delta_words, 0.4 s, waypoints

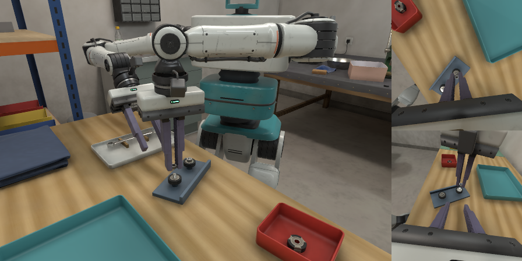R -109 300 583, 43 67 -60, -81 1 -58, 45. L -50 303 487, 0 100 0, -92 0 -38, 12. Base. Camera 1175, 0 42 91, 100 0 0

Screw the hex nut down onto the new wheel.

R right 0 tipaway 0 L right 1 down 3 tipaway 0 close 3 B500500500
